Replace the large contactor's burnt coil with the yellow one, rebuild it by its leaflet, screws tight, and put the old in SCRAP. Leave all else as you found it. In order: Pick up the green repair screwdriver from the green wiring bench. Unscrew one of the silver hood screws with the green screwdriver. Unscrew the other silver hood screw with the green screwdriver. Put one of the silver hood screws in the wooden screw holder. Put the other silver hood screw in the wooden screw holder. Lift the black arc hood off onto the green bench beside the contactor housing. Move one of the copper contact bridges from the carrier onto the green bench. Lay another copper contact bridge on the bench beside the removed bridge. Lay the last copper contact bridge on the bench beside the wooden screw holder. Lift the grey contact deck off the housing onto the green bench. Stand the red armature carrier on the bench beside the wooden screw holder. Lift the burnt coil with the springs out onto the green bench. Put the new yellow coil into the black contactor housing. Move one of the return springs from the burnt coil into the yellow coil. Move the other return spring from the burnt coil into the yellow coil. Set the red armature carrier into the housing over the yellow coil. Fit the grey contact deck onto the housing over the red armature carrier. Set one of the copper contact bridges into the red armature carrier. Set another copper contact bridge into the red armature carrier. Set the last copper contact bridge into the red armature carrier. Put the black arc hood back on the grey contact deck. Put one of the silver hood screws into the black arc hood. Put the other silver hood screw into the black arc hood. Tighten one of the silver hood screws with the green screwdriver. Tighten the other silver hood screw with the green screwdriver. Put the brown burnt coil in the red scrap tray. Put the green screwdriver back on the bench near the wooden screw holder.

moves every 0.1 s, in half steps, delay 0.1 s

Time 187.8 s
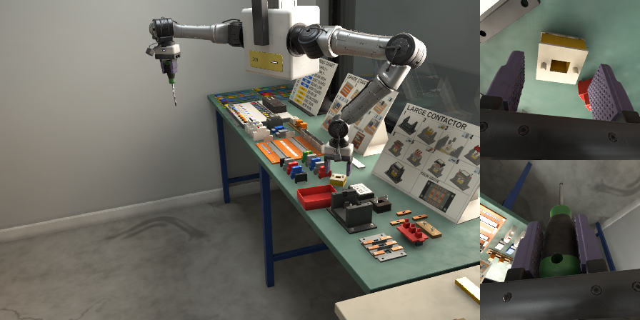C524 R414593700500600500408500539032e399557780 L574682607500600500410500543068e620571592

L500538500
L500522500
hold
hold
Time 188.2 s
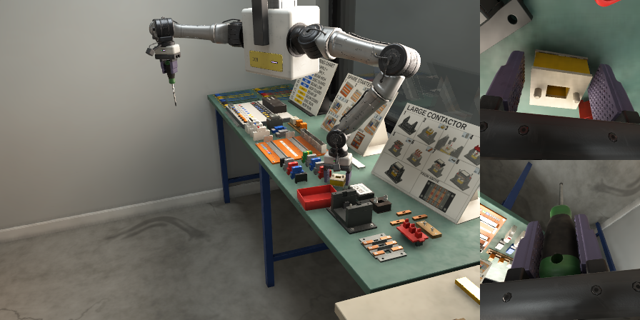C524 R414593700500600500408500539032e399557780 L574688607500600500410500543068e617575590

R500500500 L500500500500500500460
L500500500500500500460
L500500500500500500460
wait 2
L500500500500500500460
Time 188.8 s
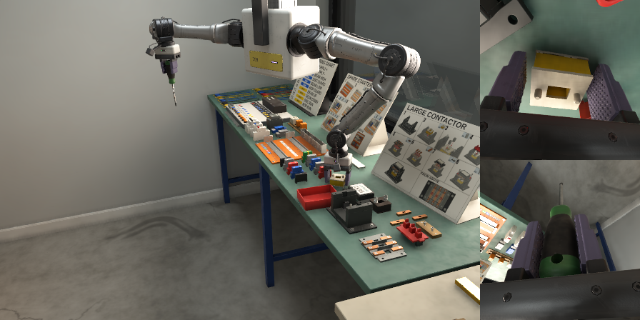C524 R414593700500600500408500539032e399557780 L574688607500600500410500543055e617575590

L500500500500500500460
L500500500500500500490
L500500500500500500490
L500500500500500500490
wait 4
L498480490500498500500
L499460477500494500500
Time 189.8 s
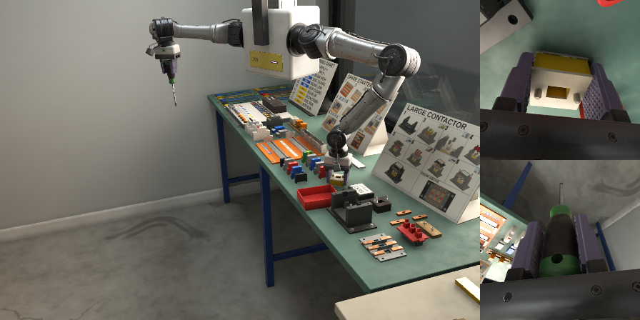C524 R414593700500600500408500539032e399557780 L574688607500600501410500543052e618574590

L502446452500484500500
L501442428500476500500
L500444412500472500500
L498448404500470500500
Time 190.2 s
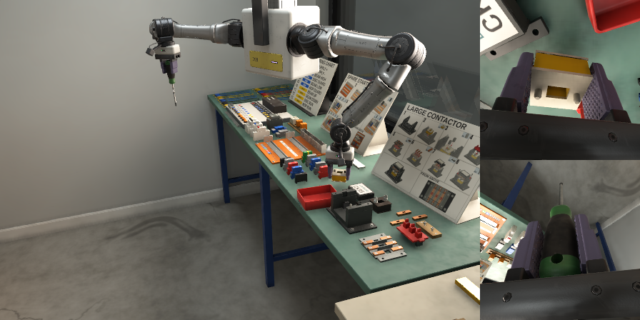C524 R414593700500600500408500539032e399557780 L574677595500600501405500531052e625566596

L498454400500468500500
L499458398498468499500
L501462399498466499500
L500466396500466500500
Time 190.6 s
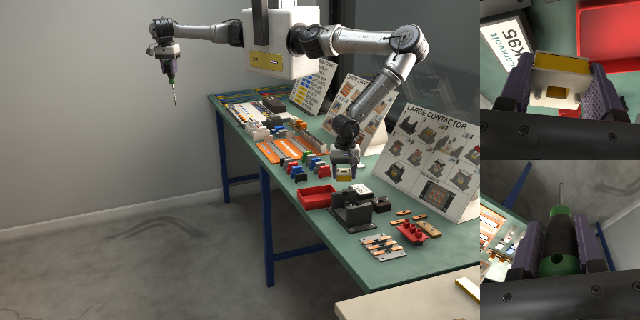C524 R414593700500600500408500539032e399557780 L573666571500600500400500504052e626564597

L499472394500466500500
L498480395500466500500
L499498410498472499500
L498518429498478499500
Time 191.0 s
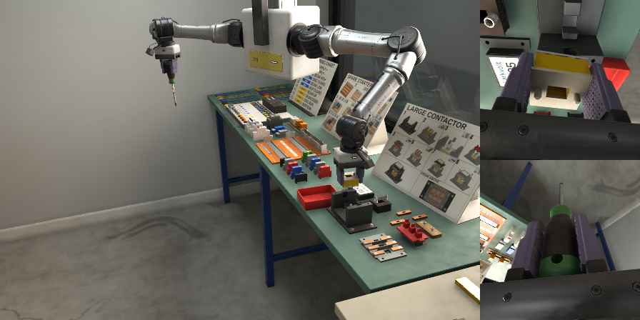C524 R414593700500600500408500539032e399557780 L572662552500600501402500482052e621567593

L499540459500486500500
L500554487
L502554501
L501544503
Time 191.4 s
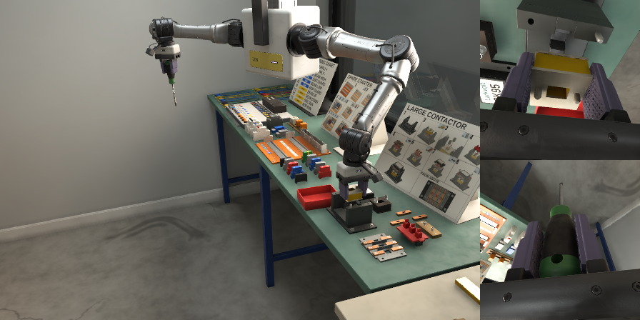C524 R414593700500600500408500539032e399557780 L572671544500600501404500474052e615572588

L500524500
L500506500
hold
hold
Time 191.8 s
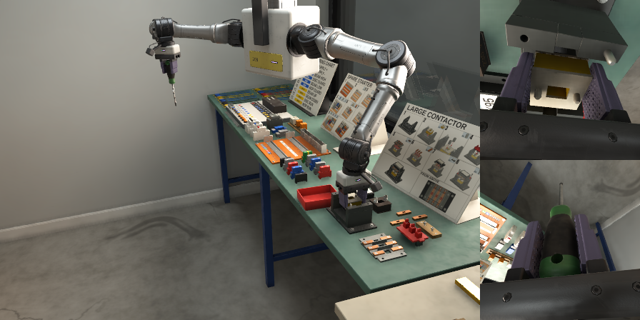C524 R414593700500600500408500539032e399557780 L572676544500600501403500474052e613573587

L503504499
L503510499
L502514501
L500516500
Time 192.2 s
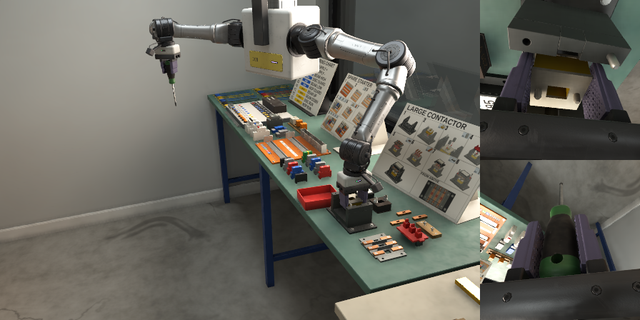C524 R414593700500600500408500539032e399557780 L573678544500600501403500474052e612574587

L500516500
L500516500498500499500
L500516500
L500514500
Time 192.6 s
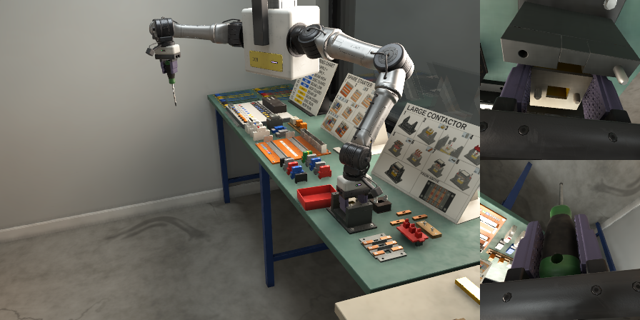C524 R414593700500600500408500539032e399557780 L573682544500600500403500474052e611576586

hold
hold
L501500498
hold
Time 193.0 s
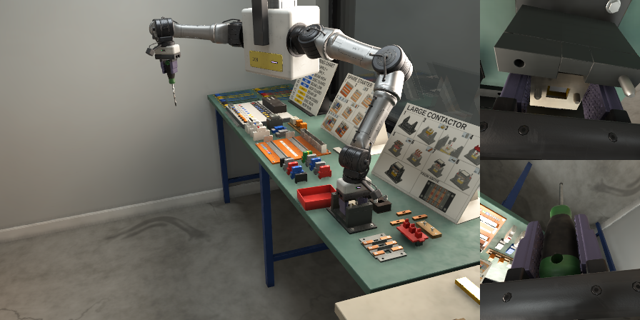C524 R414593700500600500408500539032e399557780 L573683544500600500403500474052e610577586

L500500500500500500510
hold
hold
hold
hold
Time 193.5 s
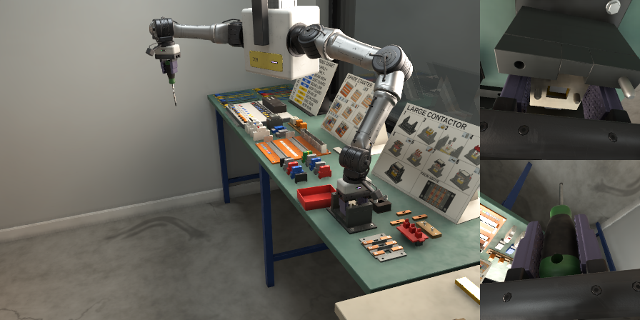C524 R414593700500600500408500539032e399557780 L573683544500600500403500474056e610577586

hold
L498496499
L500476500
L500450500
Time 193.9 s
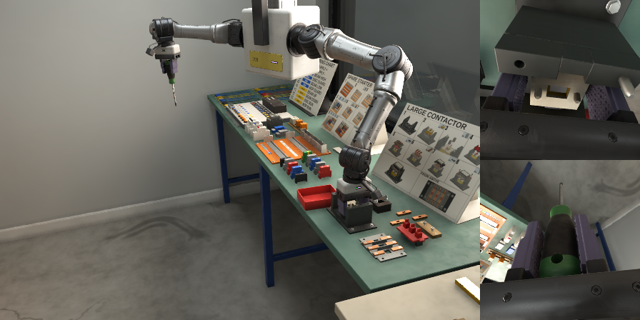C524 R414593700500600500408500539032e399557780 L572681544500600500403500474062e611576586

L503430499
L507422504500500500462
L532426521
Re499500502 L560436540e566456555
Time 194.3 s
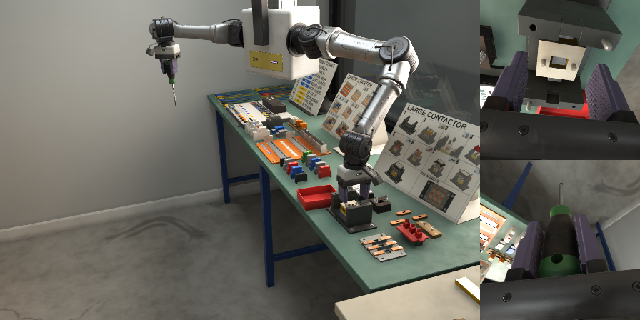C524 R414593700500600500408500539032e399557780 L575665546500600499403500474062e620567592

L579446552
L583454557502500501500
L583460557
L578466554
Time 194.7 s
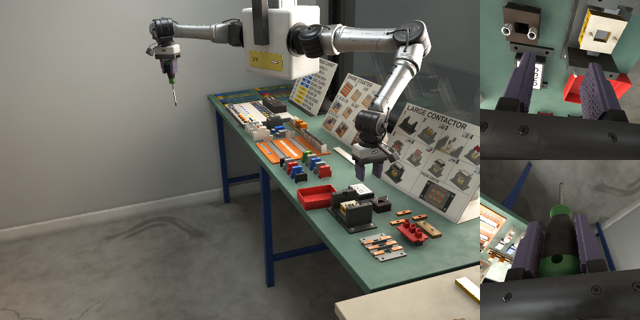C524 R414593700500600500408500539032e399557780 L593654557500600499403500474035e634557606

L564476542e538472558
L543484529
L519492515
hold
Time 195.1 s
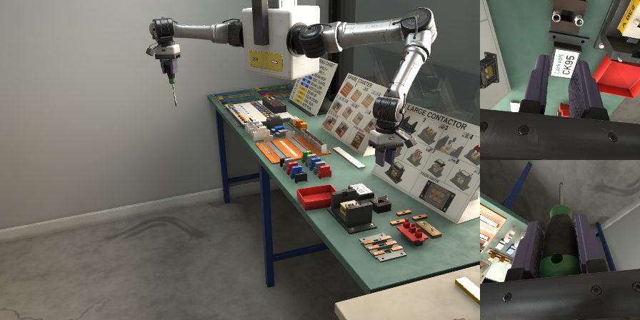C524 R414593700500600500408500539032e399557780 L603651564500600500403500474024e640553615

hold
hold
hold
R500504500 L501504498
R500516500e500516500 L500516500e500516500
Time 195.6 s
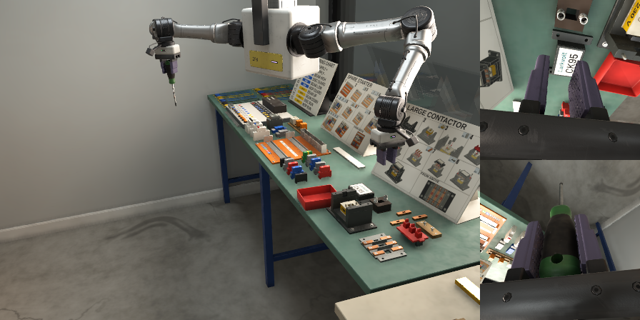C524 R414593700500600500408500539032e399558780 L603651564500600500403500474024e640553615

R500532500e500534500 L500532500e502532501
R500544500e500542500 L500544500e497540496
R500550500e500544500 L500550500e497542494
R500542500e500540500 L500544500e498540499
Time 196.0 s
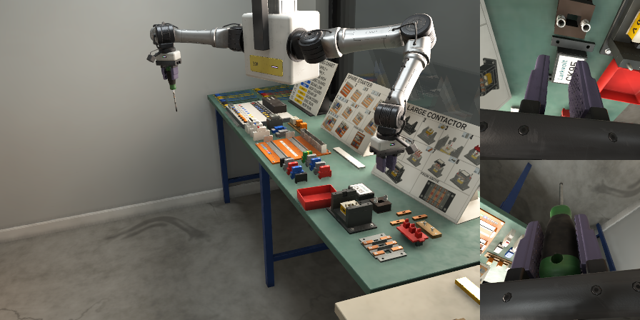C524 R414603700500600500408500539032e399566780 L603660564500600500403500474024e640561614

R500540500e500540500 L500540500e500542500
R500536500e500540500 L500538500e501540503
R500542500e500544500 L500542500e500542500
R500540500e500542500 L500540500e501542503
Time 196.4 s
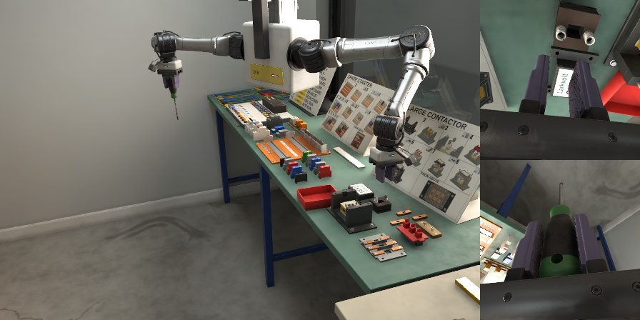C524 R414611700500600500408500539032e399575780 L603669564500600500403500474024e640570614

R500530500e500538500 L500530500e505540507
R500512500e500520500 L500514500e505522507
hold
hold
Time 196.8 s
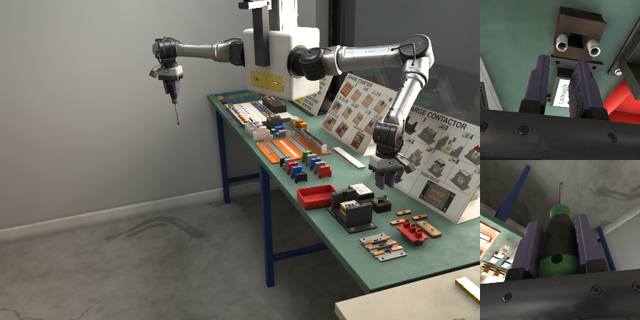C524 R414615700500600500408500539032e399580780 L603673564500600500403500474024e640575615

hold
hold
L503512495
L505526487
L503534486
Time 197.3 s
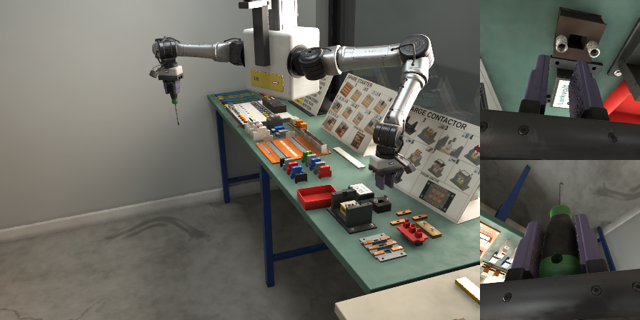C524 R414615700500600500408500539032e399580780 L604675562500600500403500474024e639576613

L503536490
L502532496
L500526500
L500514500
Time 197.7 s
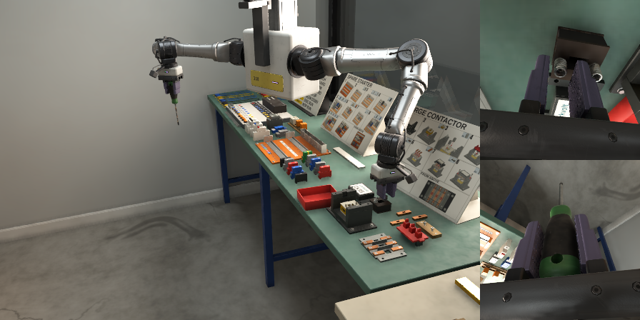C524 R414615700500600500408500539032e399580780 L604682561500600500403500474024e637578609

hold
L500500500
L500500500500500500476
hold
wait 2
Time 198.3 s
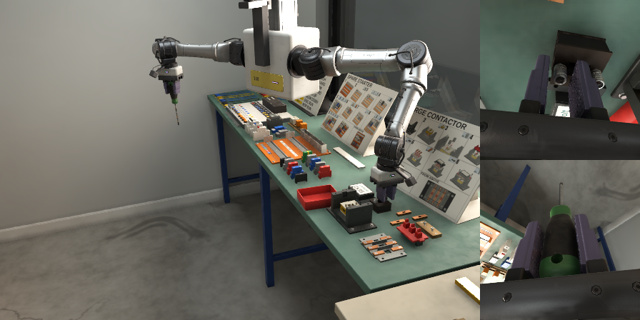C524 R414615700500600500408500539032e399580780 L604683561500600500403500474019e637579609

hold
hold
hold
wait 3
L496482498
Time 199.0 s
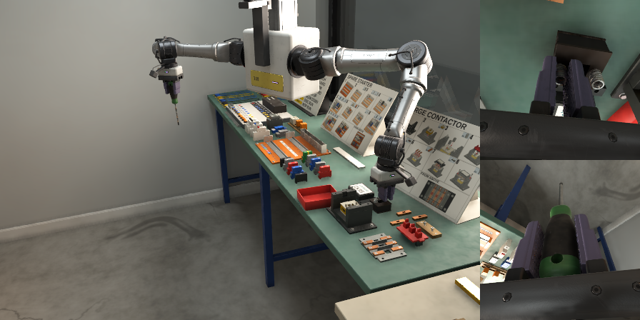C524 R414615700500600500408500539032e399580780 L604683561500600500403500474012e637579609

L489460494
L470448484
L446446474
L428452465e486514479
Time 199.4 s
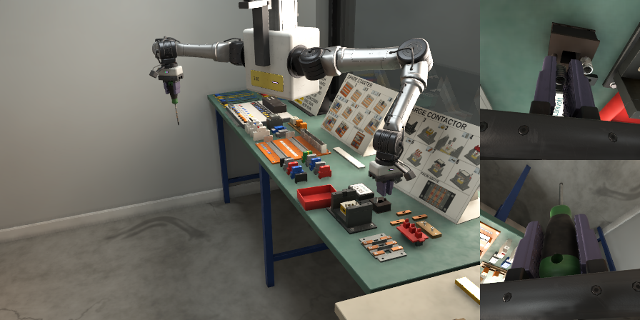C524 R414615700500600500408500539032e399580780 L600674559500600500403500474012e637577610

L421458461e478522468
L418466462e471524460
L422476464e467522458
L444506473
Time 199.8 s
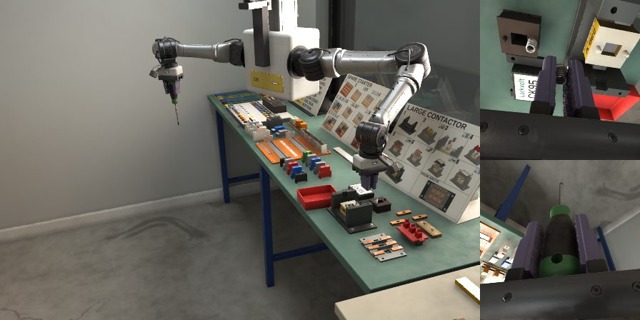C524 R414615700500600500408500539032e399580780 L582666551500600500403500474012e631582602

L472532485
L489542494
L498538499
L500522500
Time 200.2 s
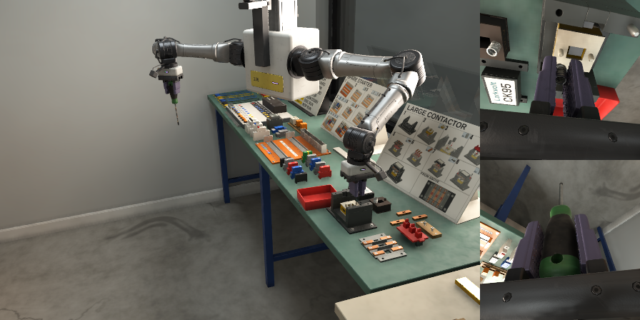C524 R414615700500600500408500539032e399580780 L576672549500600500403500474012e627585598

L500506500
hold
hold
L500506500
L500514500
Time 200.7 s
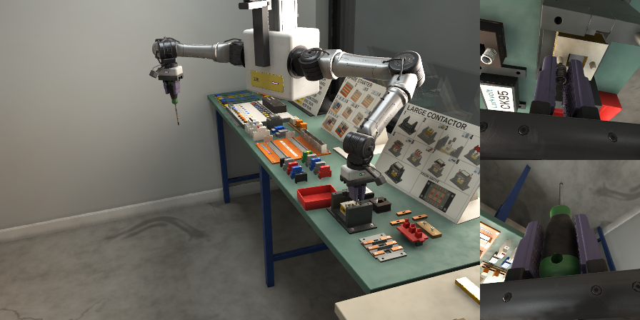C524 R414615700500600500408500539032e399580780 L576674549500600500403500474012e626585597

L500518500
L500516500
L500510500
hold
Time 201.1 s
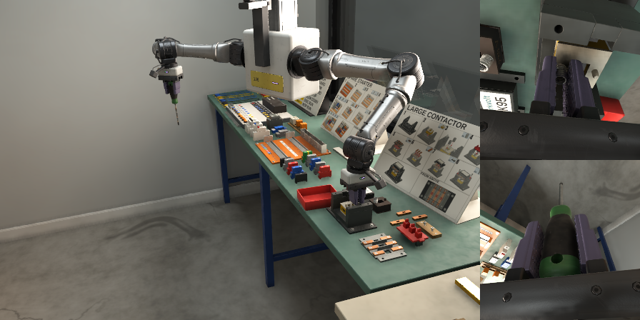C524 R414615700500600500408500539032e399580780 L577677549500600500403500474012e625586596

hold
hold
L500500500500500500512
hold
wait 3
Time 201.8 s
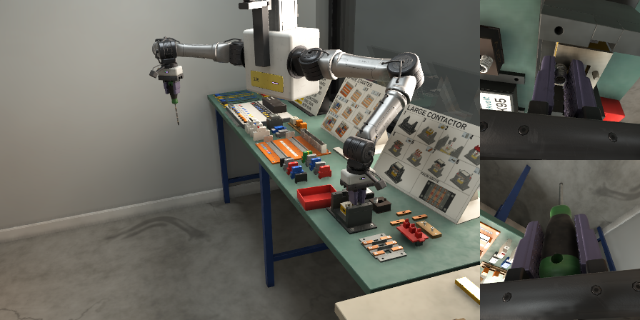C524 R414615700500600500408500539032e399580780 L577677549500600500403500474023e625586596

hold
L500488500
L500466500
L501442503
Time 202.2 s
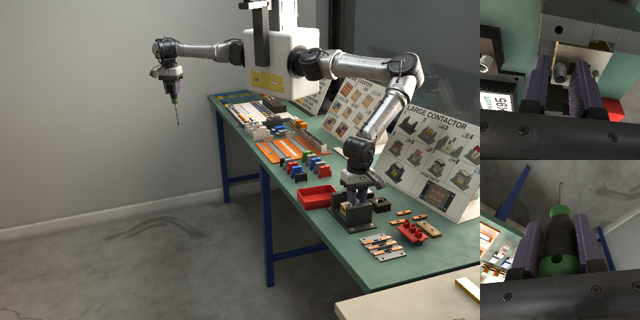C524 R414615700500600500408500539032e399580780 L576674549500600500403500474024e626585597

L508424506
L528436519
L554472539e541480551
L567512553
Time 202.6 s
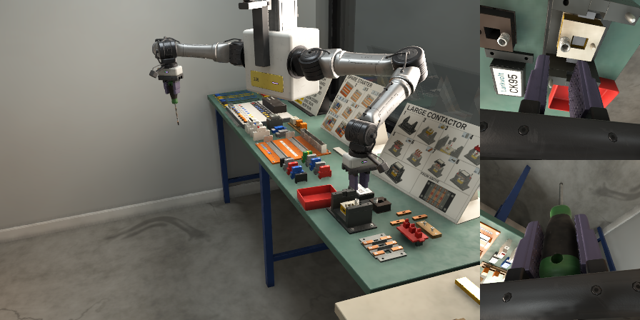C524 R414615700500600500408500539032e399580780 L581662551500600499403500474024e634580606

L565542552
L552550538
L531544523
L514530512
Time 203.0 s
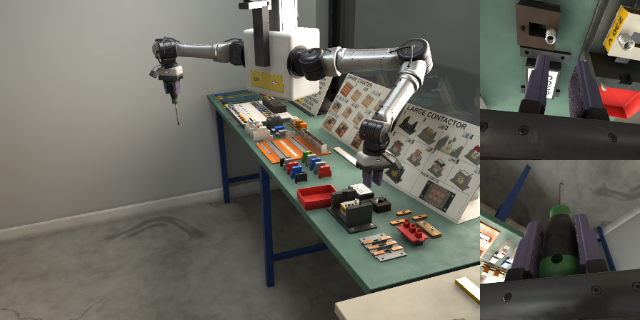C524 R414615700500600500408500539032e399580780 L594671561500600500403500474024e638577611

L504514505
hold
hold
L502512492
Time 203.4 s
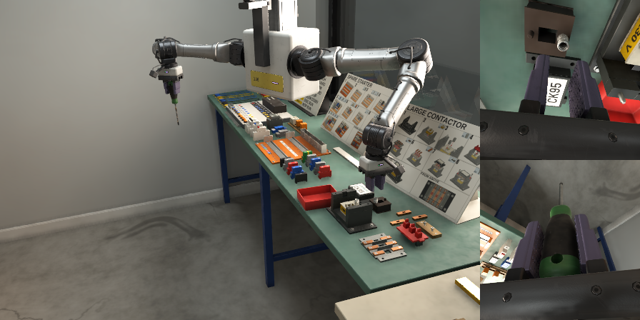C524 R414615700500600500408500539032e399580780 L595673562500600500403500474024e638577611

L503524486
L503532486
L501536489
L501532494
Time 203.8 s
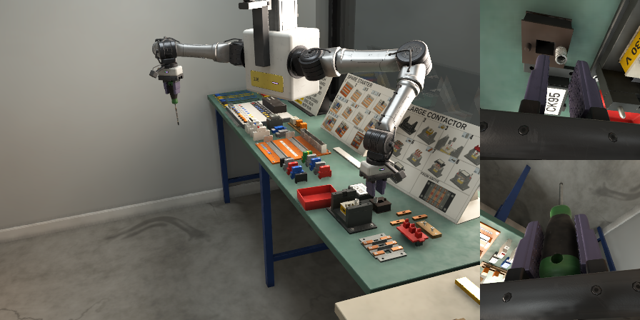C524 R414615700500600500408500539032e399580780 L595678559500600500403500474024e635580607

L501524498
L502514501
hold
hold
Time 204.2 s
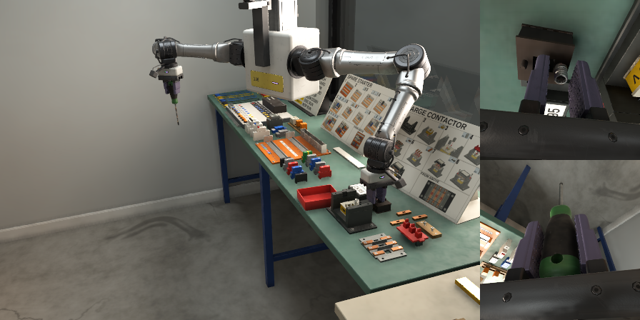C524 R414615700500600500408500539032e399580780 L595683559500600500403500474024e633581605

L498500499500500500476
hold
hold
hold
hold
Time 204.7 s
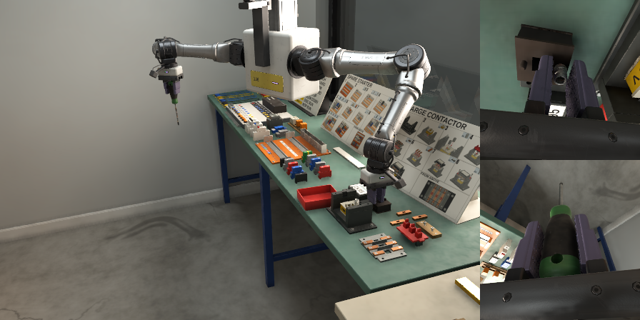C524 R414615700500600500408500539032e399580780 L595683559500600500403500474012e633581605

hold
hold
hold
L496480498
L489460494
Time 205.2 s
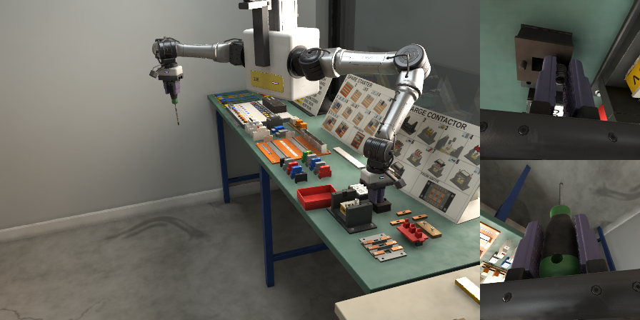C524 R414615700500600500408500539032e399580780 L594680558500600500403500474012e634580605

L470448484e505498507
L447446472e495508493
L428450465e484518478
L420456463
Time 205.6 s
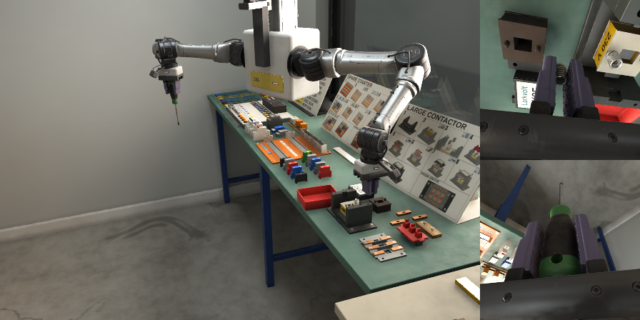C524 R414615700500600500408500539032e399580780 L585670554500600500403500474012e633582604

L418466462
L423480462
L444508473
L469532486
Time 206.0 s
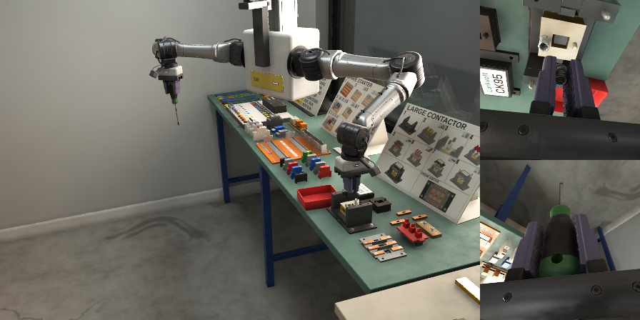C524 R414615700500600500408500539032e399580780 L568667546500600500403500474012e625586596

L491542495
L498538499
L500522500
hold
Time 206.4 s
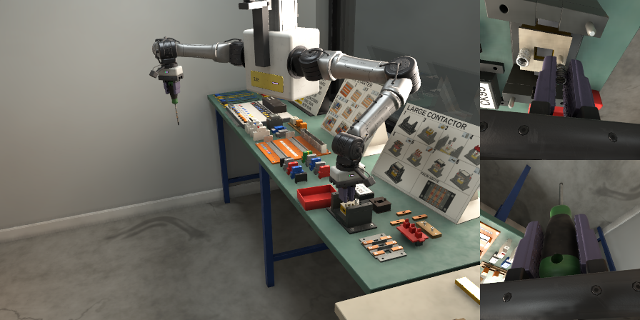C524 R414615700500600500408500539032e399580780 L567674546500600500403500474012e622588593

hold
hold
L500506500
L500514500
L500518500
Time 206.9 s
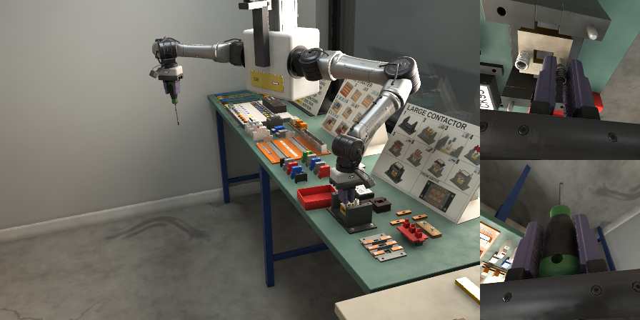C524 R414615700500600500408500539032e399580780 L567675546500600500403500474012e621588593

L500516500
hold
L500502500
hold
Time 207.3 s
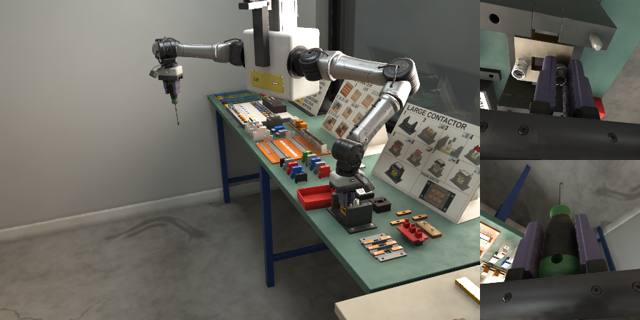C524 R414615700500600500408500539032e399580780 L567677546500600500403500474012e620589592

hold
L500500500500500500512
hold
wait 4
L500488500
